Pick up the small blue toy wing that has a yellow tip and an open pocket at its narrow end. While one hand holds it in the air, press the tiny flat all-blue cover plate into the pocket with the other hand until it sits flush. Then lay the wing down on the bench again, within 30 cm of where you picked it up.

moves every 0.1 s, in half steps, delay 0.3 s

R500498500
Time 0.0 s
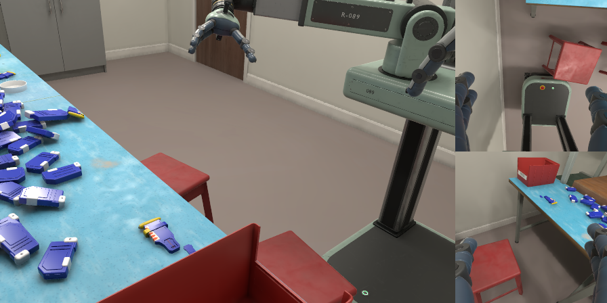C528 R497557488503541409403481488126t500425646i512574647m488574647e519533537 L570536355500600500437500578126t500575645i512426647m488426647e588486369

L500498500
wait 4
L501500498
hold
hold
R501500498t500501500i500499500m500499500 L498500499t500499500i500501500m500501500
R496502494501504498500t500512500i500488500m500488500 L482510498496502505500t500488500i500512500m500512500
R491506490501506498500 L463522496492504510500t500488500i500512500m500512500
R487510487503510497500t500510499i500490499m500490499 L443536493490504516500t500490500i500511500m500511500
R484514484503512497500t500507499i500490499m500490499 L429544492487506519500t500493500i500511500m500511500
R483514482504514495500t500506500i500489500m500489500 L414552492485506525500t500494500i500511500m500511500
R479516480502514494500t500506500i500488500m500488500 L405556495483508526500t500494500i500511500m500511500
R477518480502516494500t500506500i500488498m500488498 L394558500481508530500t500494500i500511500m500511500
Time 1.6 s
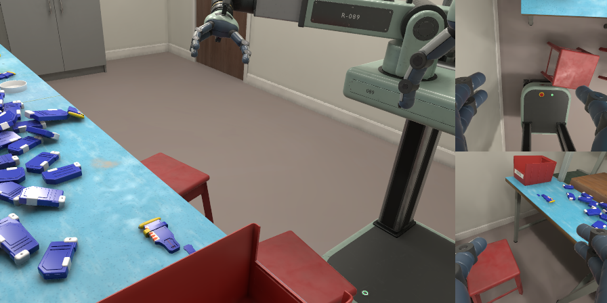C528 R495560486499542409402483493099t500440645i512556646m488556646e520534535 L561542354491599494439499579099t500560646i512444647m488444647e585490371

R475522479503518492500t500507500i500488494m500488494 L391558503481508531500t500493500i500511500m500511500
R474524476504522493500t500508500i500487487m500487487 L387558510481510536500t500492500i500511500m500511500
R472524476504522493500t500509499i500488487m500488487 L387556514481510538500t500491500i500512500m500512500
R471526473504524493500t500509495i500489491m500489491 L385556520481510538500t500491500i500510500m500510500
R470526475504526493500t500509491i500490496m500490496 L387554523483508538500t500491500i500505500m500505500
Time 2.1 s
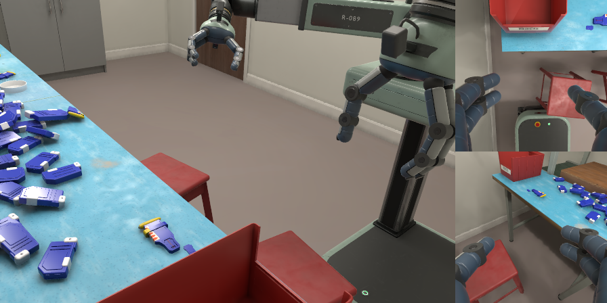C528 R490564482491544411401487504071t500449646i512538640m488538640e520537531 L541553354473595484444498582075t500551646i512459647m488459647e577502376

R470526475503526492500t500510488i500491499m500491499 L387556527483508538500t500491500i500503500m500503500
R470526475503526492500t500512488i500494499m500494499 L390560530485508539500
R472526478503526492500t500510493 L395564536485508539500t500498499i500505499m500505499
R471526480502526494500t500507497 L398566539486508540500t500495499i500501499m500501499
R473526480502526494500t500505500i500499500m500499500 L402566545486508542500i500503499m500503499
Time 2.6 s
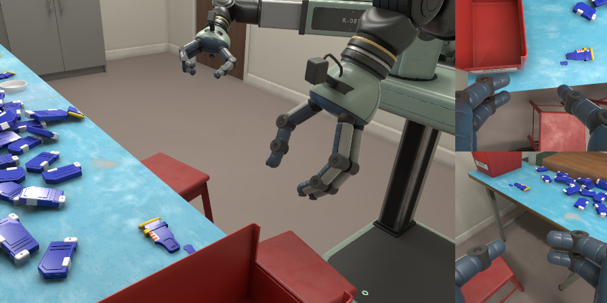C528 R483570477477547415403493522037t500468631i512522631m488522631e521540525 L515566359446581475450494587052t500537646i512468647m488468647e570518385

R473524480502526494500t500505500 L407566551486508542500t500492499i500504499m500504499
R475524481502526494500t500505500 L416564554488508540500t500499500i500500501m500500501
R476522483501526496500t500506498i500498499m500498499 L426560555489508538500t500500501i500497501m500497501
R477522486501526496500t500500499i500499500m500499500 L441552554490508537500t500501501
R477520486501526498500t500500501i500500501m500500501 L453544550491506533500i500498500m500498500
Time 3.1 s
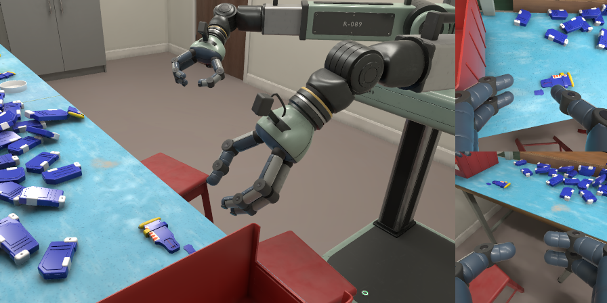C528 R477575473465549420407496538028t500476630i512521631m488521631e523543519 L496578367427563472457490590041t500531645i512472646m488472646e564539394

R479520487499526497500t500499501i500501500m500501500 L464534543493504527500
R481518487499524497500 L473528535495504521500
R482516490499522497500 L483518524497502514500
R484512490501522498500
R486512491500520500500 L499502504
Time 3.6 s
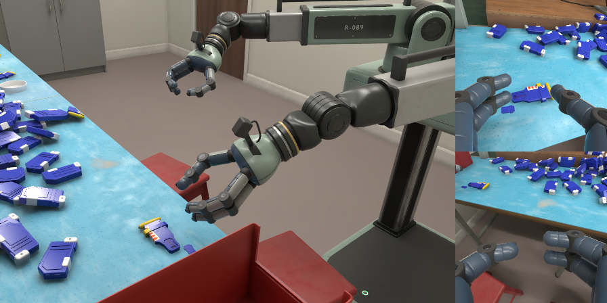C528 R472580470452550428416499555026t500478630i512521630m488521630e526547513 L485587378414543472464486592046t500532646i512469647m488469647e562556402

R488510492498520499500
R489510494498518499500
R489508494498518499500
hold
R497502497
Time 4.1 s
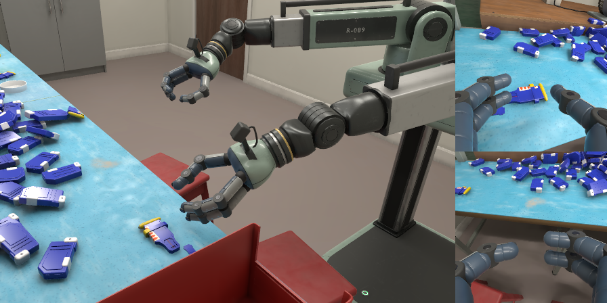C528 R469583469444550435424500565026t500478629i512521630m488521630e528549509 L485588379413541472464486592046t500532646i512469647m488469647e561559403

hold
hold
hold
hold
hold
hold
